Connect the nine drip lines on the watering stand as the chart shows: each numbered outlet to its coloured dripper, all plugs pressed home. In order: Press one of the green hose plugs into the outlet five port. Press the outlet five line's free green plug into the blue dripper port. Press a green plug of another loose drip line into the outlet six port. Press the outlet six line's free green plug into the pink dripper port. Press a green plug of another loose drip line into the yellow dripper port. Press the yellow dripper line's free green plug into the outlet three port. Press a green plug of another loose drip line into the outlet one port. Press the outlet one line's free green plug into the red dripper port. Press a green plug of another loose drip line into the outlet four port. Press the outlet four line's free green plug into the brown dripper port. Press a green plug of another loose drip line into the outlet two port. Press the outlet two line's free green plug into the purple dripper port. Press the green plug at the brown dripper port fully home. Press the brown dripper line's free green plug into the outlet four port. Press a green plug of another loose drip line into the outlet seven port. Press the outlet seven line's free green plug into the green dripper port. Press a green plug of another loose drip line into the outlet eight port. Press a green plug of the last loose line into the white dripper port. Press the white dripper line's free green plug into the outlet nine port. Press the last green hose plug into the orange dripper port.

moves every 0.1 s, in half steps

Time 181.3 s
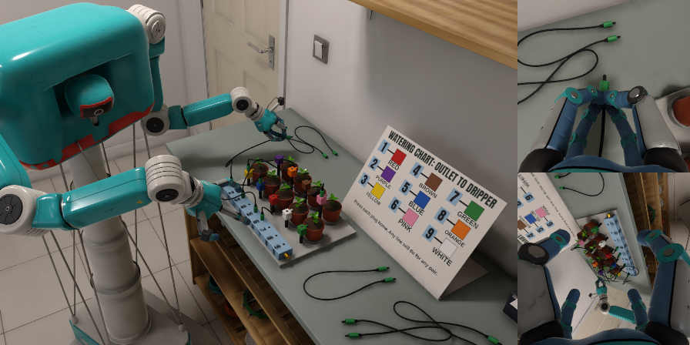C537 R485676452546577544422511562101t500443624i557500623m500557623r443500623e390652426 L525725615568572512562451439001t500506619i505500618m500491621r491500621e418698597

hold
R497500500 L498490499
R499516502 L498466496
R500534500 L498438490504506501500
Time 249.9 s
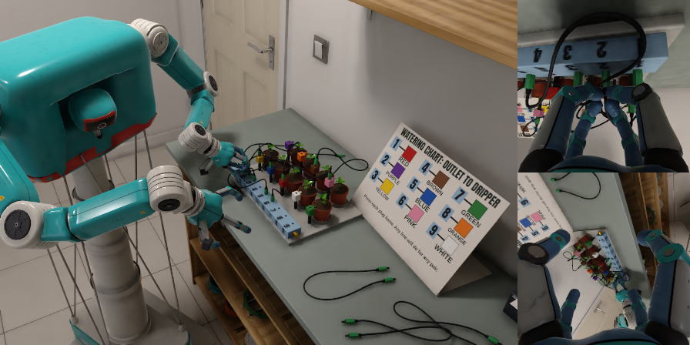C537 R485680452547577544423511563101t500443624i557500623m500557623r443500623e391662427 L491728573572565522435554554015t500515622i513500622m500487622r487500622e453689634

R499452502 L517414498521522507500t500505502m500493502e551466504
R499468502 L540406505535538511500r497500501e576442508
R500486500 L555408509547552515500e584418518
L567412516553558518500t500508500i509500500m500492500r492500500e582398526
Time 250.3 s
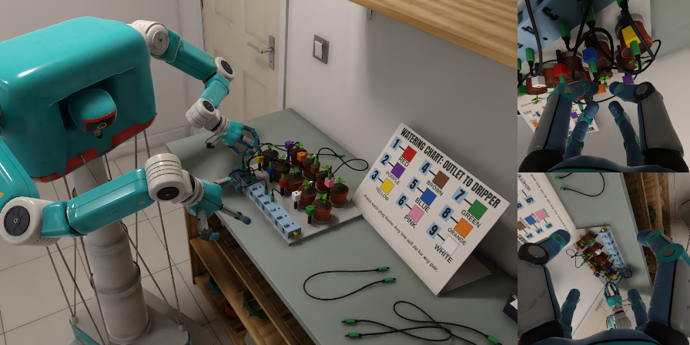C537 R485675452546577544423511563101t500443624i557500623m500557623r443500623e392659426 L501709574572567518453529583023t500518624i518500623m500482623r482500623e467677636

L576416521554560516500t500509500i509500500m500491500r491500500e571378533
L586420527555562515500
L594422531554562513500
L594430537554562513500
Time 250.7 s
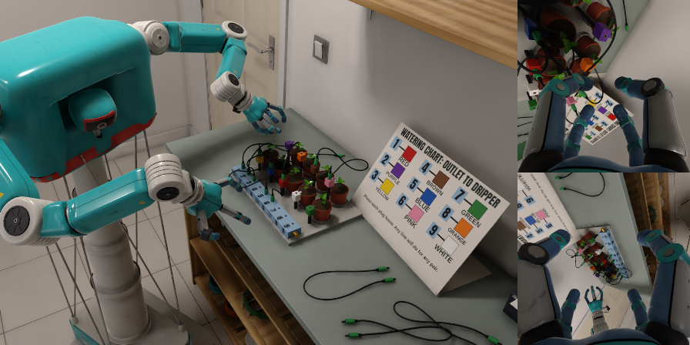C537 R485675452547577544423511563101t500443624i557500623m500557623r443500623e392659426 L520692580572568513494488599040t500527624i526500623m500474623r474500623e479649644

L596436541555562512500
L600444546555564509500
L597456549553564508500
L594468552553564508500
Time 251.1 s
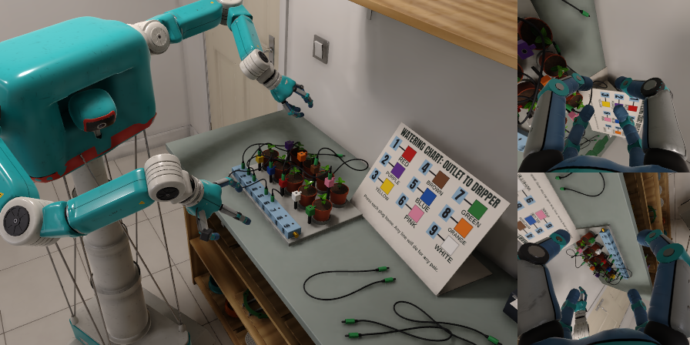C537 R485675452547577544423511563101t500443624i557500623m500557623r443500623e392659426 L541682590571570507539451578040t500527624i526500623m500473623r473500623e478623649

L590478554555564506500
L585492557555564506500
L579506558554564503500
L571522556553564502500
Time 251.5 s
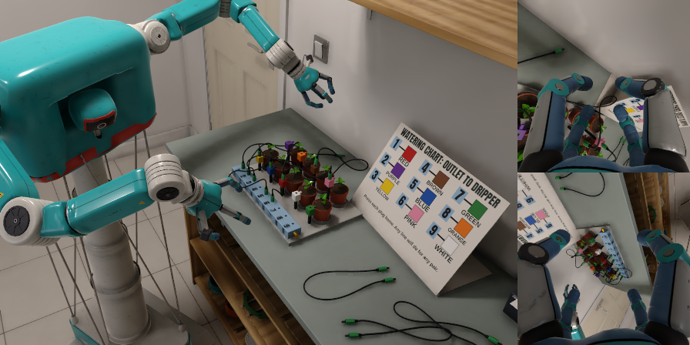C537 R485675452547577544423511563101t500443624i557500623m500557623r443500623e392659426 L559682602571571503567432528040t500527624i526500623m500473623r473500623e476617650

L563538555554566501500
L556554552554566501500
L547570549555566499500
L538586545554564498500
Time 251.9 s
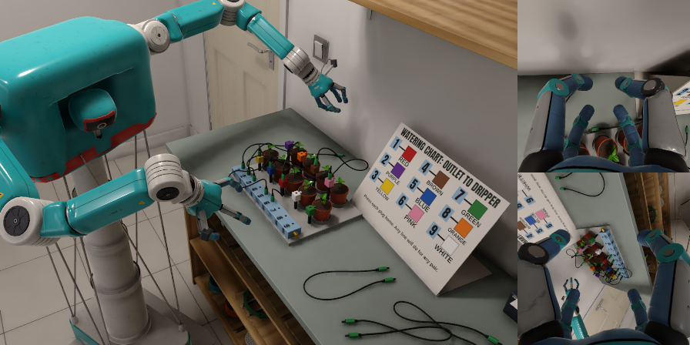C537 R485675452547577544423511563101t500443624i557500623m500557623r443500623e392659426 L571695613570572497567434467040t500527624i526500623m500473623r473500623e478623649

L529600537552564496500
L520608527548558495500
L510602519538546495500
L504582511523530498500
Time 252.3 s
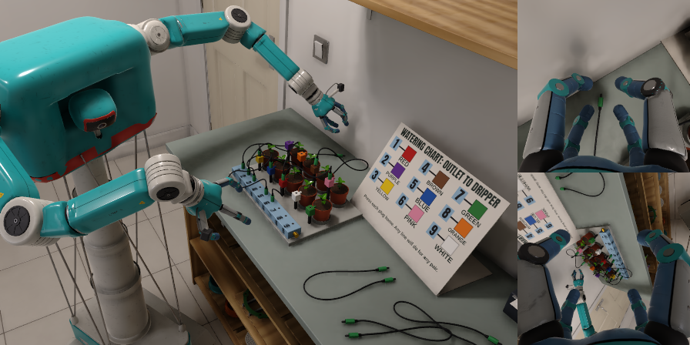C537 R485675452547577544423511563101t500443624i557500623m500557623r443500623e392659426 L575718618569572493545449426040t500527624i526500623m500473623r473500623e482636644

L501564506511514499500e511540478
L499540502
L499518502
hold
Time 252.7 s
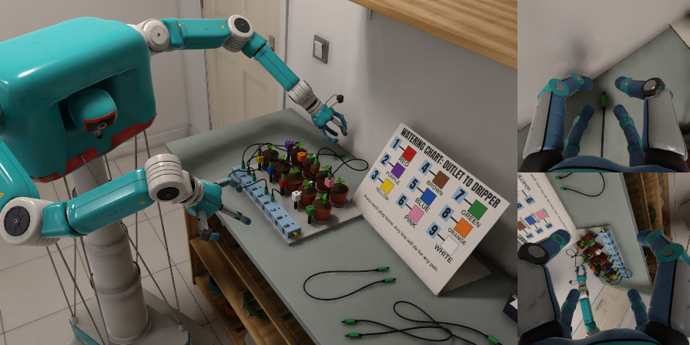C537 R485675452547577544423511563101t500443624i557500623m500557623r443500623e392659426 L575725618569572493542451424040t500527624i526500623m500473623r473500623e484643641

hold
hold
hold
hold
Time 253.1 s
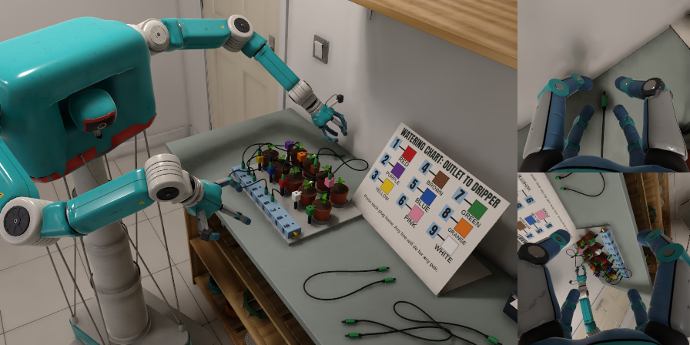C537 R485675452547577544423511563101t500443624i557500623m500557623r443500623e392659426 L575725618569572493542451424040t500527624i526500623m500473623r473500623e484643641

R499506502e500510500 L498506499e507500495
R499524502e500524497 L498524499e512508489
R499540502e498538496 L500540500e514522486
R500548500e497542495 L499546502e513530487
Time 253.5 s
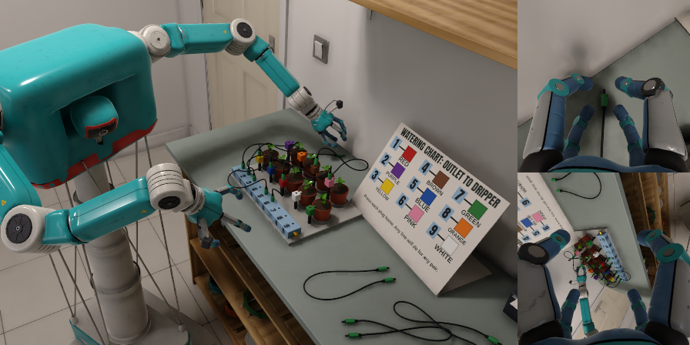C537 R485682452547577544423511563101t500443624i557500623m500557623r443500623e392664426 L575732618569572493542451424040t500527624i526500623m500473623r473500623e486645639

R499548502e498544496 L499548502e511534486
R497540500e500542497 L499542502e510530488
R497526500e501534496 L498528499e510520490
R499510502 Le509504492
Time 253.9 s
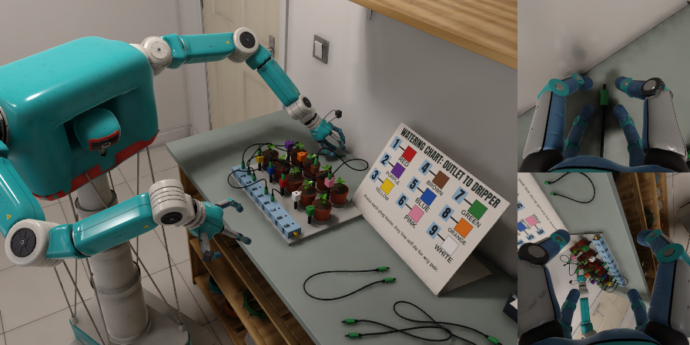C537 R485690452546577544423511563101t500443624i557500623m500557623r443500623e392672425 L575740618569572492542451424040t500527624i526500623m500473623r473500623e488651636

hold
hold
hold
hold
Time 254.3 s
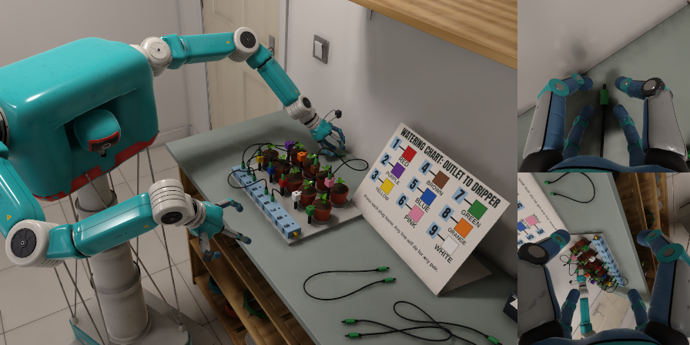C537 R485690452547577544423511563101t500443624i557500623m500557623r443500623e392673425 L575740618569572493543451424040t500527624i526500623m500473623r473500623e489650636

L499504502500502500500t500495500i495500500m500504500r505500500
L499508502499504502500t500494500m500505500r506500500
L497518500t500494500i494500500m500505500
L497524500t500496500i496500500m500505500r505500500
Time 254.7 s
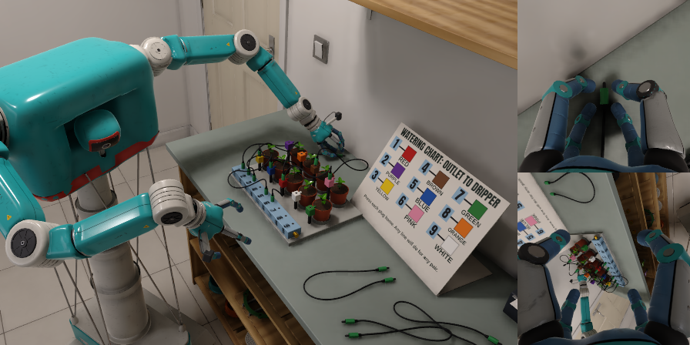C537 R485690452547577544423511563101t500443624i557500623m500557623r443500623e392673425 L575743618568572491542451423030t500521624i522500623m500478623r478500624e489652635

L497522500t500494498i491500497m500508497r509500497
L499512502t500499500i498500500m500503500r502500500
L499506502
Lm500498502
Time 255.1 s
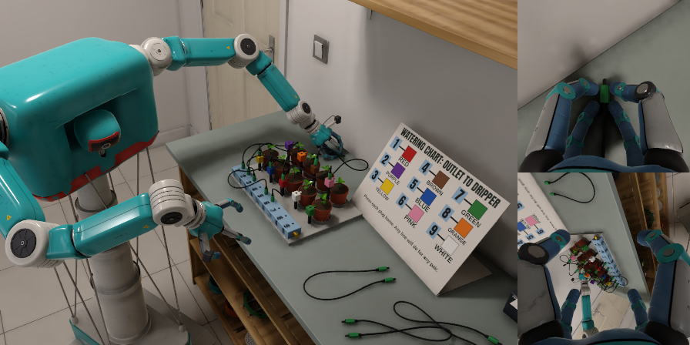C537 R485690452547577544423511563101t500443624i557500623m500557623r443500623e392673425 L575746618569572491541451423022t500519623i518500623m500483622r483500622e489656635

Lm500497502r497500501
Lm500496502
L498502499t500498500i499500500m500498501r498500501
L498504499t500493497i491500496m500506497r507500497
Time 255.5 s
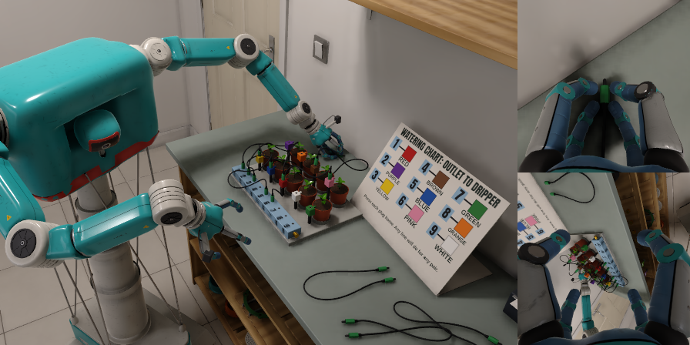C537 R485690452547577544423511563101t500443624i557500623m500557623r443500623e392673425 L575746618569572491542451423022t500518623i518500623m500484622r483500622e489656635

L498506499498498499500t500487494i482500491m500516492r516500492
L498508499t500482490i475500485m500523486r524500486
L500504500m500520488
Lt500490494i484500489m500520487r522500486
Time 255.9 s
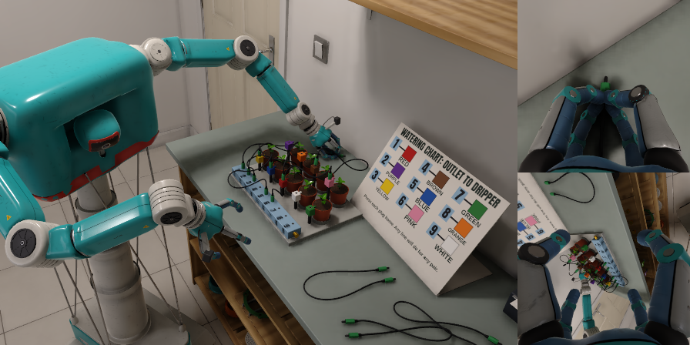C537 R485690452547577544423511563101t500443624i557500623m500557623r443500623e392673425 L575747618569572491542450424002t500506618i506500617m500491619r489500620e489657635

L498504499t500490493i482500487m500522484r524500483
Lm500522484r525500483
Li481500487
L500502500t500490494
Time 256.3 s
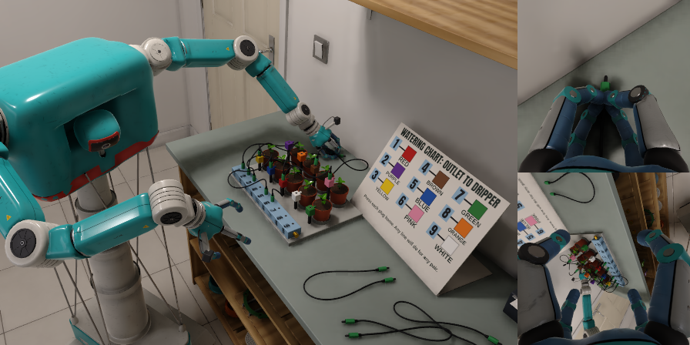C537 R485690452547577544423511563101t500443624i557500623m500557623r443500623e392673425 L575747618569572491542450424001t500506617i506500617m500491619r489500621e488657635

L500498500m500522484
L501490498r525500482
L501478498t500489493m500523484
L500466500i480500486
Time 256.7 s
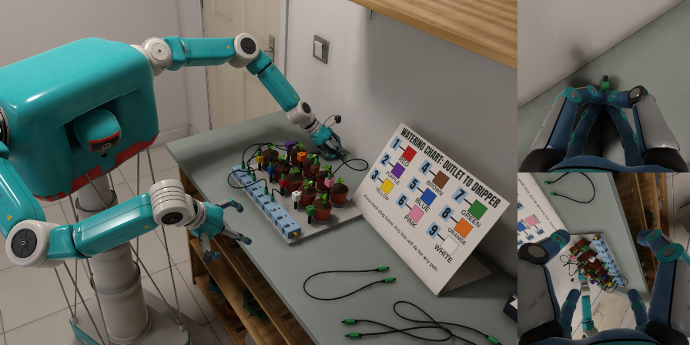C537 R485690452546577544423511563101t500443624i557500623m500557623r443500623e392673425 L575744618569572491542450424001t500506618i505500618m500491620r489500621e489655635

L497464503m500523483r526500481
L499474502m500523482
Lt500488492m500524482
hold
hold
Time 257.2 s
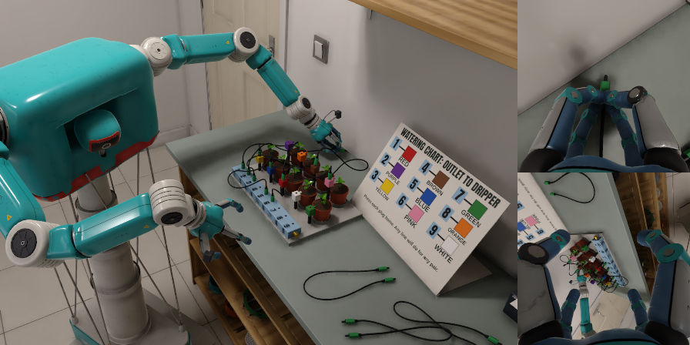C537 R485690452547577544423511563101t500443624i557500623m500557623r443500623e392673425 L575740618569572491542450424001t500505619i505500618m500491620r490500621e489651636

L498470499r526500481
L498438496497496500500
L499408492479476501500i480500485
L497390485458452504500
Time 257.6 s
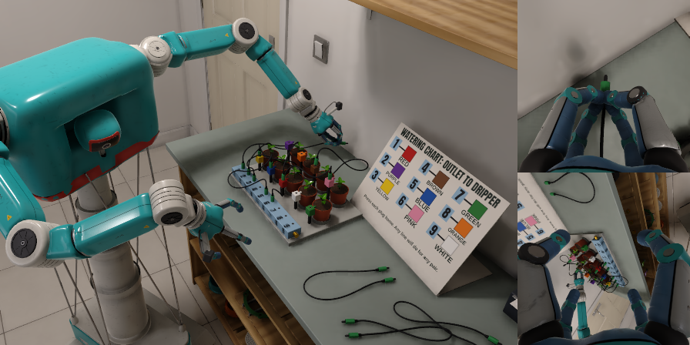C537 R485690452547577544423511563101t500443624i557500623m500557623r443500623e392673425 L575729617570571492547446430000t500505619i505500618m500492621r490500621e488642638

L492384478446440505500
L487390471444438505500
L484398466442438504500
L480406465443438503500
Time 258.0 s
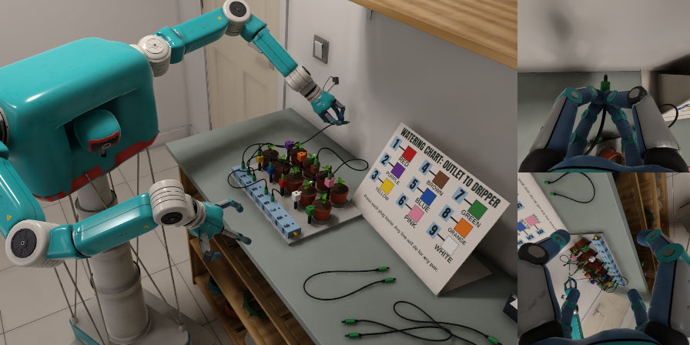C537 R485690452547577544423511563101t500443624i557500623m500557623r443500623e392673425 L573706611571571494569430485000t500505619i505500618m500492621r490500621e482629643

L474416463443438503500
L468422463443438503500
L462434464443438503500
L456444466442438501500
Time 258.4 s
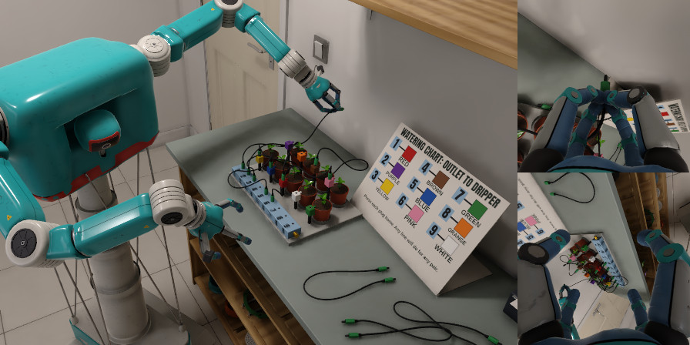C537 R485690452547577544423511563101t500443624i557500623m500557623r443500623e392673425 L566690603571570498563437545000t500505619i505500618m500492621r490500621e477623646

L451456468442438498500
L446468471442438498500
L441480474440438500500
L438492477440438500500
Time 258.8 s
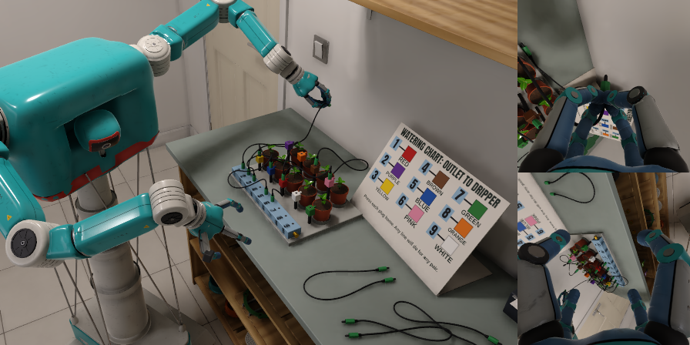C537 R485690452547577544423511563101t500443624i557500623m500557623r443500623e392673425 L555683596573569501530467589000t500505619i505500618m500492621r490500621e474620649

L436504483442438498500
L435514485440438497500
L434524489440438494500
L435534493440438494500
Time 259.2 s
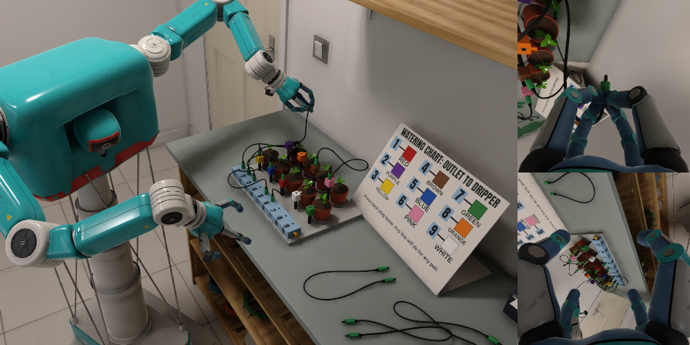C537 R485690452547577544423511563101t500443624i557500623m500557623r443500623e392673425 L541686593574567504486509599000t500505619i505500618m500492621r490500621e472620650

L441544496440440494500
L446552497440442494500
L453558500451454496500
L462560502466468498500
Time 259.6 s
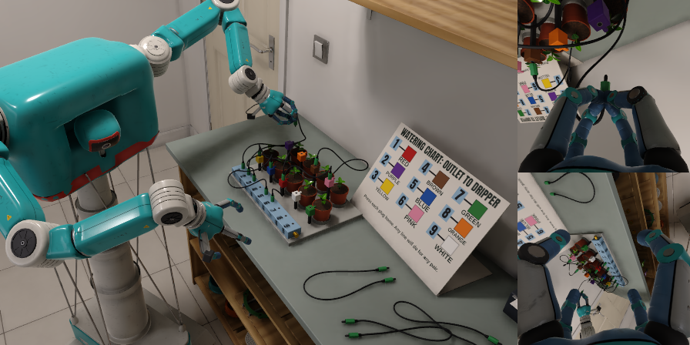C537 R485690452547577544423511563101t500443624i557500623m500557623r443500623e392673425 L530697592575566506452547574000t500505619i505500618m500492621r490500621e475624649

L475556502483484499500
L486550501
L494528501500498500500
L497508500
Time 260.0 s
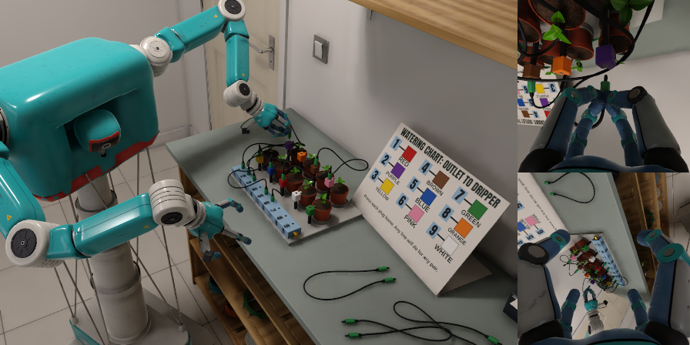C537 R485690452547577544423511563101t500443624i557500623m500557623r443500623e392673425 L527708592575566507447553567000t500505619i505500618m500492621r490500621e479629647

hold
hold
hold
L500504503493500499500
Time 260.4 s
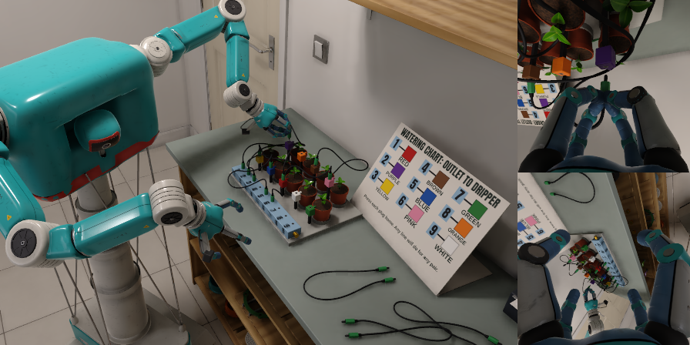C537 R485690452547577544423511563101t500443624i557500623m500557623r443500623e392673425 L527708592575566506447553566000t500505619i505500618m500492621r490500621e479630647

L501512506487500500500
L499514507490500502500
L499512504
L499510502
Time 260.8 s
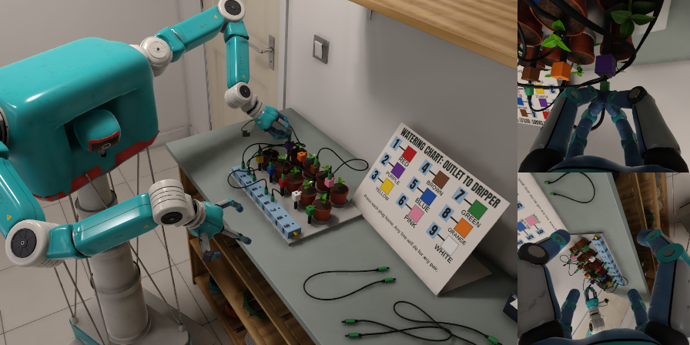C537 R485690452547577544423511563101t500443624i557500623m500557623r443500623e392673425 L527711593574567503447556563000t500505619i505500618m500491621r490500621e478630648

L497510500
L497508500500500500500
hold
hold
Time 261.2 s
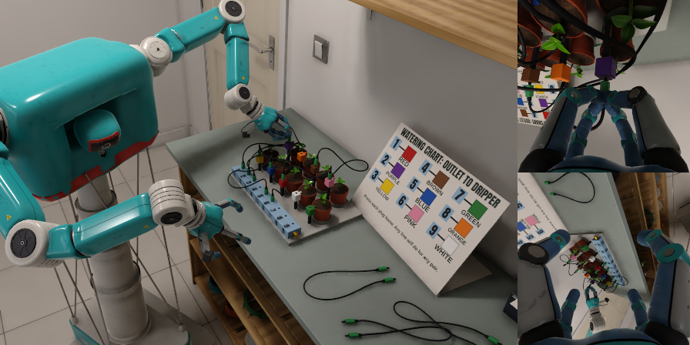C537 R485690452547577544423511563101t500443624i557500623m500557623r443500623e392673425 L527712593575566503447557563000t500505619i505500618m500491621r490500621e479631647

hold
L499510502e508502491
L497516500
L497522500
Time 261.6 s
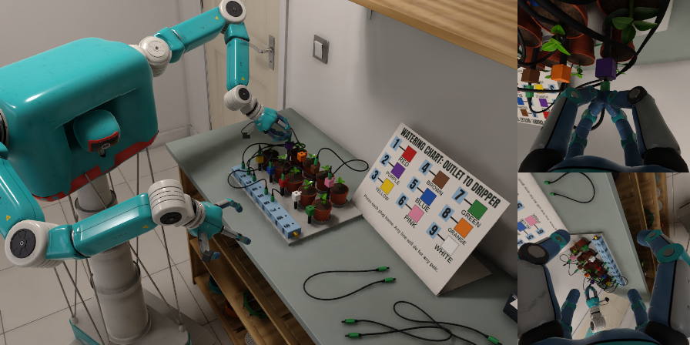C537 R485690452547577544423511563101t500443624i557500623m500557623r443500623e392673425 L527712593575566503448557563001t500505619i505500618m500491621r490500621e479630646

L496526502
L499528502
L499528502
hold
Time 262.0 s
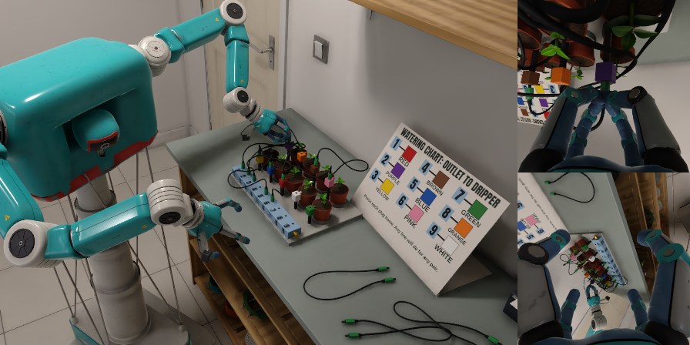C537 R485690452547577544423511563101t500443624i557500623m500557623r443500623e392673425 L527713593576564503449558563001t500505619i505500618m500491621r489500621e480632646

L499528502
R504500501
hold
L499526502
L499516502
L499504502
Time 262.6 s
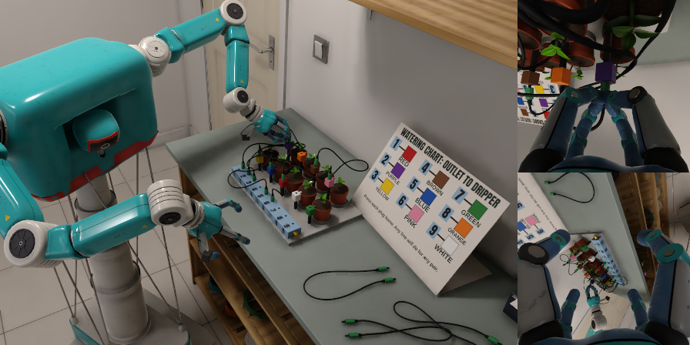C537 R485690452547577544423511563101t500443624i557500623m500557623r443500623e392673425 L527713593576565503448558563001t500505619i505500618m500491621r489500621e480632646

L499498502
L499496502
L497494500
hold
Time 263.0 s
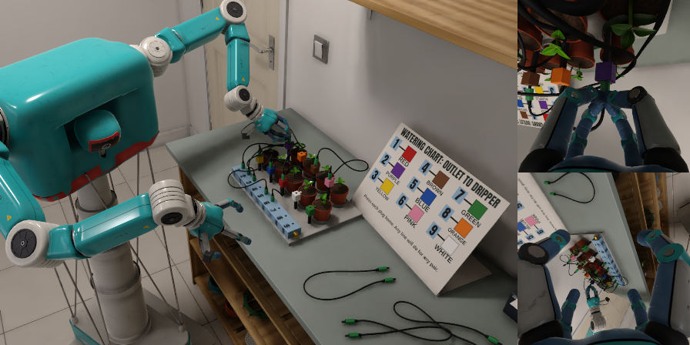C537 R485690452547577544423511563101t500443624i557500623m500557623r443500623e392673425 L526713593574567503447556563001t500505619i505500618m500491621r490500621e479631646

hold
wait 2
Lt500490493i482500488m500522484r523500484
Lt500498499i493500496m500511493r513500493
Lt500507503i506500503m500498500r499500500
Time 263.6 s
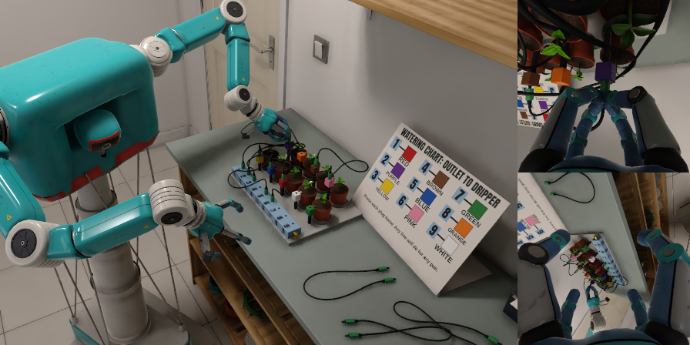C537 R485690452547577544423511563101t500443624i557500623m500557623r443500623e392673425 L526713593574567503447556563001t500506619i505500618m500491621r490500621e479631646

L500496500t500510504i511500505m500492502r494500502
Lm500492502r493500502
Lm500492503r493500502
L496486499t500503501i505500501m500495501r494500501
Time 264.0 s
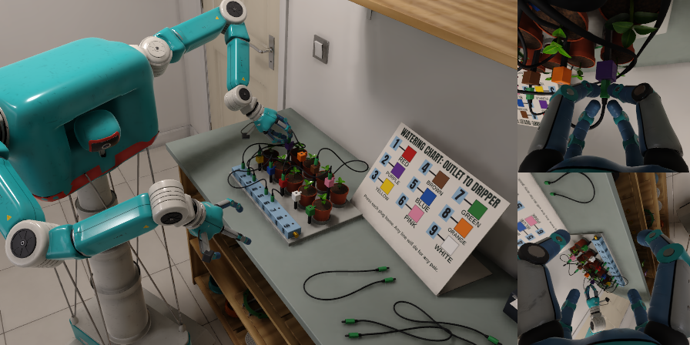C537 R485690452547577544423511563101t500443624i557500623m500557623r443500623e392673425 L527713593574567503447556563018t500515623i515500623m500484623r484500623e479630646

L489462494m500498500r498500500
L494432479t500502500i502500500
L505406460502500504500
L523406438502502510500t500505500i504500500m500496500r497500500
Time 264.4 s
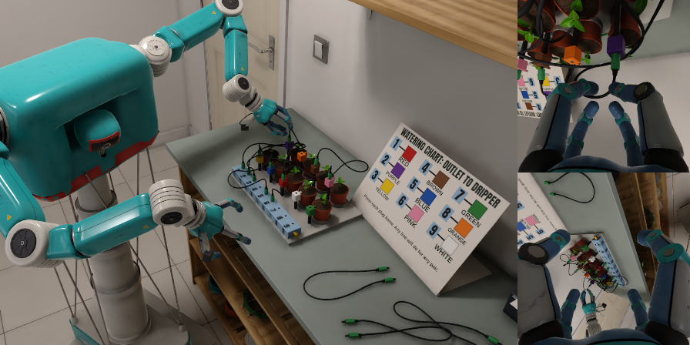C537 R485690452547577544423511563101t500443624i557500623m500557623r443500623e392673425 L526700588574568503446556563022t500518623i518500623m500482623r482500623e477625647

L539420418503502513500t500504500
L551460407503502515500
L555508405503504515500
L549544419504504514500r499500500
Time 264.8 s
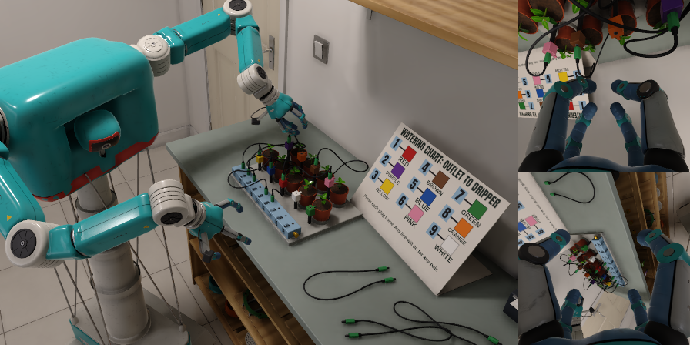C537 R485690452547577544423511563101t500443624i557500623m500557623r443500623e392673425 L536692570566575503442548566030t500521623i521500623m500479623r479500623e488629635

L537566440502502510500e549542429
L521570465501502506500
L510558482
L502540494
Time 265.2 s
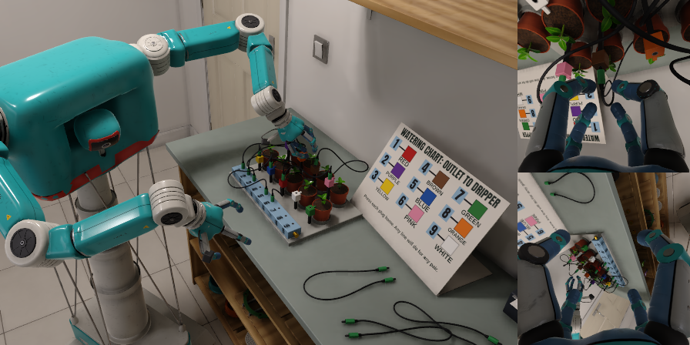C537 R485690452547577544423511563101t500443624i557500623m500557623r443500623e392672425 L542706560562579503440544567030t500522623i521500623m500478623r478500623e496637624

L500516500500500500500
hold
hold
hold
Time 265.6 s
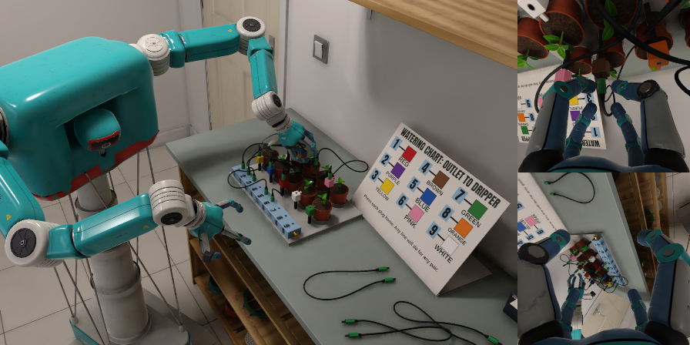C537 R485690452547577544423511563101t500443624i557500623m500557623r443500623e392672425 L542708560562579504440544567030t500522623i521500623m500478623r478500623e496639624

hold
hold
L497496500
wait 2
L499496502
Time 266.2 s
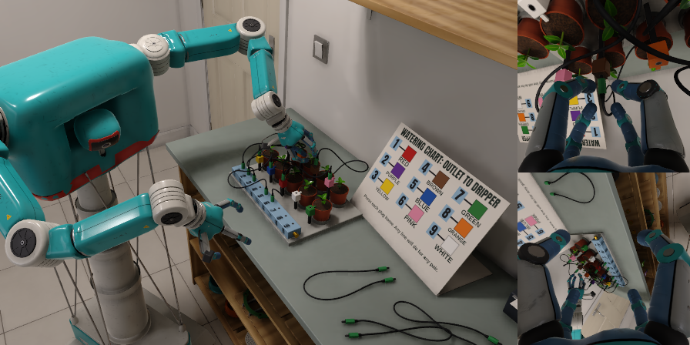C537 R485690452547577544423511563101t500443624i557500623m500557623r443500623e392672425 L542708560562579504440544567030t500522623i521500623m500478623r478500623e496639624

hold
L502498501t500498499i497500499m500503499r503500499
L504500501t500491496i487500494m500513494r513500494
L507502501t500498499i496500499m500503499r503500499
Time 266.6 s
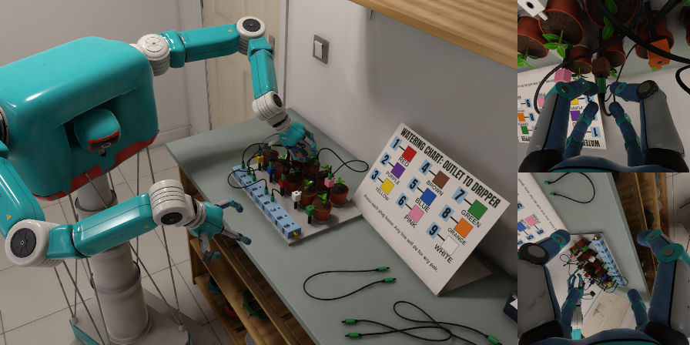C537 R485690452547577544423511563101t500443624i557500623m500557623r443500623e392672425 L543708560562579503440544567019t500517621i515500621m500485620r485500620e496639624

L512504502t500492497i487500495m500512495r512500495
L513506503t500502502i504500503m500497503r497500503
L513504503t500497499i495500498m500505498r505500498
L509502502t500503503i507500504m500494504r494500504
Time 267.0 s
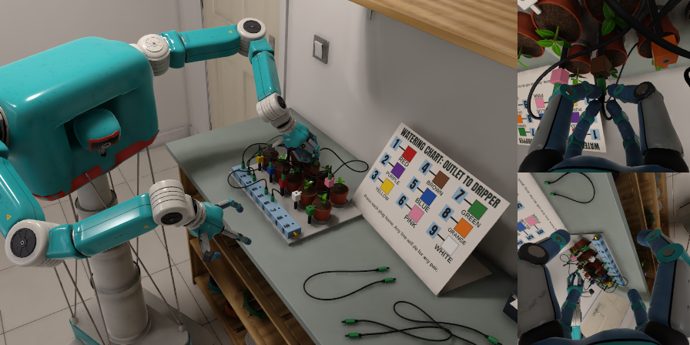C537 R485690452547577544423511563101t500443624i557500623m500557623r443500623e392672425 L546710560562579504440544567014t500515621i512500621m500487620r487500620e496640623

L506502502t500502502i505500502
L504500501m500495503r495500503
L502498501
hold
Lt500495500i496500500m500504500r504500500
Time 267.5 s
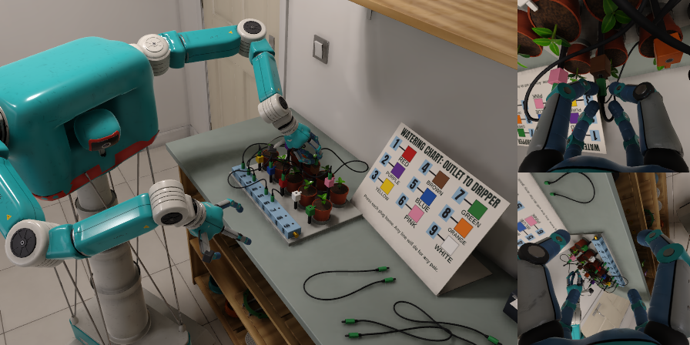C537 R485690452547577544423511563101t500443624i557500623m500557623r443500623e392672425 L547710560562579504440544567021t500518623i518500623m500483623r483500623e497640623

Lm500505500r505500500
Lt500494500i495500500m500506500r506500500
Lt500495500i495500500m500506500r506500500
Lt500495500i495500500m500506500r506500500
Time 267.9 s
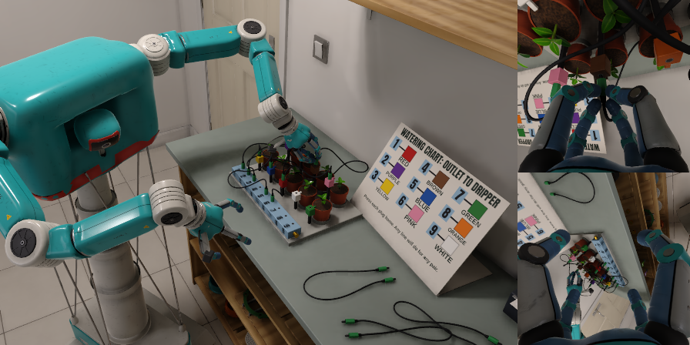C537 R485690452547577544423511563101t500443624i557500623m500557623r443500623e392672425 L547710560562579503440544567010t500511623i513500623m500488624r488500624e497640623

Lt500495500i495500500m500501499r501500499
Lt500494500i495500500
Lt500494500i495500500
Lt500498499i498500499m500504499r504500499
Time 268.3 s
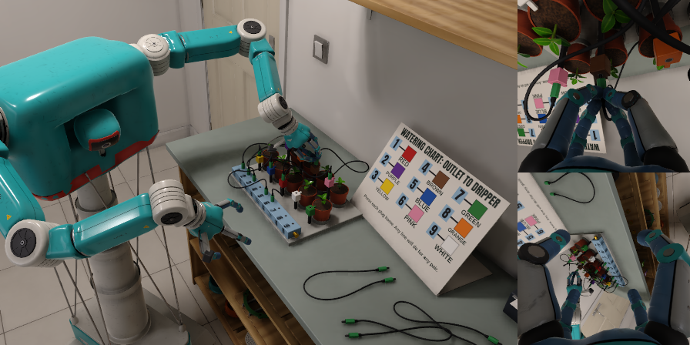C537 R485690452547577544423511563101t500443624i557500623m500557623r443500623e392672425 L547710560562579504440544567006t500506624i509500624m500487624r488500623e496640623

Lt500493495i490500494m500512495r511500495
hold
Lt500493496i490500495m500511495r510500495
Lt500493496i489500494m500512494r511500494
